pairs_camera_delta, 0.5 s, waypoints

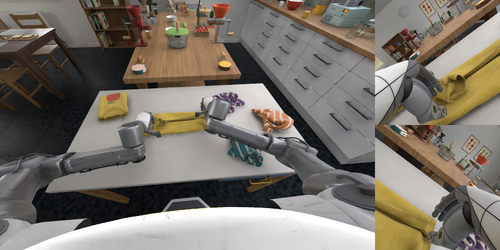R 99 -75 736, -2 43 90, -8 -90 42, 30, tips 15 28 134, 25 73 136, 7 74 135, -11 74 132. L -193 7 672, -2 38 93, 8 92 -37, 29, tips 15 -28 135, 25 -74 136, 6 -74 135, -12 -74 131. Base. Camera 1412, 0 -60 -80

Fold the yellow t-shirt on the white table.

R: position x=-6 y=-14 z=+16 rotation rx=-10.5 ry=+1.0 rz=-0.7 grip=-9 thumb thumb_x=+1 thumb_y=+5 thumb_z=+0 index index_x=+0 index_y=-5 index_z=+0 middle middle_x=+0 middle_y=-5 middle_z=+0 ring ring_x=+0 ring_y=-5 ring_z=+0 | L: position x=+13 y=-28 z=+16 rotation rx=-6.9 ry=+0.4 rz=-0.3 grip=-10 thumb thumb_x=+1 thumb_y=-6 thumb_z=+0 index index_x=+0 index_y=+5 index_z=+0 middle middle_x=+0 middle_y=+4 middle_z=+0 ring ring_x=+0 ring_y=+5 ring_z=+0 | base forward=+0 left=+0 turn_left=+0.0
